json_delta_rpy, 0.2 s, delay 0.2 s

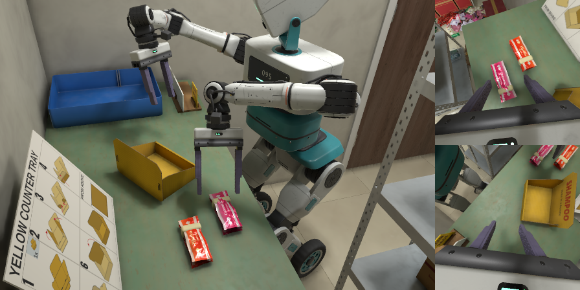R 473 -143 174, -7 30 -95, 97 24 0, 66. L 512 245 81, 26 43 -87, 86 -50 1, 92. Base. Camera 949 835 748, -48 -66 -58, -82 57 3

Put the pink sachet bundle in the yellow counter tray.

{"left": {"position": {"x": -1.5, "y": 10.5, "z": -3.8}, "rotation": {"roll": 0.2, "pitch": 0.0, "yaw": 4.1}}}
